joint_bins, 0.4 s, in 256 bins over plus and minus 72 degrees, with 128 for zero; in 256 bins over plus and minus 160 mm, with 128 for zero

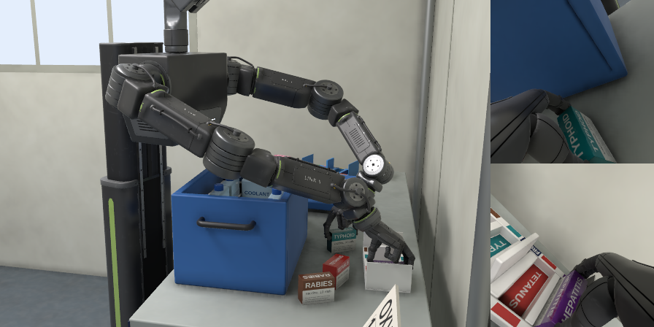R joints 66 6 -92 47 51 -39 38, 656 1 52, 0 -2 -100, 94 35 0, 71, tips 13 -2 105, 20 81 105, 6 80 105, -9 36 47, -18 35 43. L joints 78 32 -118 67 135 -65 -116, 478 166 49, 1 0 -100, 67 75 1, 69, tips 13 1 104, 20 -81 106, 5 -80 105, -8 -34 49, -18 -33 44. Torso joints 700. Base. Camera 983 -1183 580, -50 83 -23, 86 52 0

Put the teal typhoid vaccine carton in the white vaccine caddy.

128 128 128 128 128 128 128 178 128 123 127 128 130 127 128 132 128 128 128 128 128 128 128 130 130 128 131 128 128 131 174 128 128 128 128 128 128 128 128 128 128 128 128 128 127 127 128 128 128 128
